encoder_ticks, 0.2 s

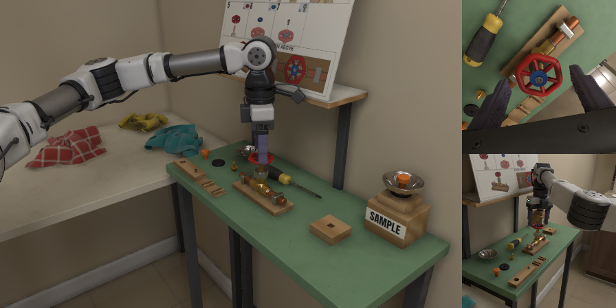R joints -26 96 82 87 84 98 165, 775 -172 127, 0 -1 -100, -73 -69 0, 73. Torso joints 624. Camera 161 -648 485, 66 62 -42, 67 -74 -4
1748,3140,2982,3043,3007,3159,3921,73,624

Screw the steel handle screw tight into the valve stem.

1748,3141,2981,3043,3005,3161,3921,72,624
